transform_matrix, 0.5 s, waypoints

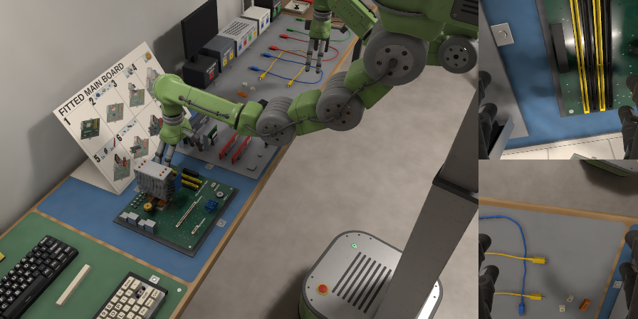R 481 -236 158, 0 0 -100, -34 94 0, 126, tips 18 -74 147, 18 74 147, -18 74 147, -18 -74 147. L 592 355 49, 0 0 -100, 1 100 0, 126, tips 19 74 146, 18 -74 147, -18 -74 146, -18 74 147. Base. Camera -146 958 930, 46 -56 -69, -78 -63 -2
right matrix: -0.939 -0.344 -0.004 0.481 -0.344 0.939 -0.003 -0.236 0.005 -0.002 -1.000 0.158; gripper: 0.126; thumb: 0.018 -0.074 0.147; index: 0.018 0.074 0.147; middle: -0.018 0.074 0.147; ring: -0.018 -0.074 0.147
left matrix: -1.000 0.008 0.000 0.592 0.008 1.000 0.001 0.355 0.000 0.001 -1.000 0.049; gripper: 0.126; thumb: 0.019 0.074 0.146; index: 0.018 -0.074 0.147; middle: -0.018 -0.074 0.146; ring: -0.018 0.074 0.147
base: 0.000 0.000 0.000

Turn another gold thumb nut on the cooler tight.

right matrix: -0.939 -0.344 -0.002 0.479 -0.344 0.939 -0.002 -0.237 0.003 -0.001 -1.000 0.159
left matrix: -1.000 0.007 0.000 0.566 0.007 1.000 0.002 0.365 0.000 0.002 -1.000 0.048
base: 0.000 0.000 -0.002
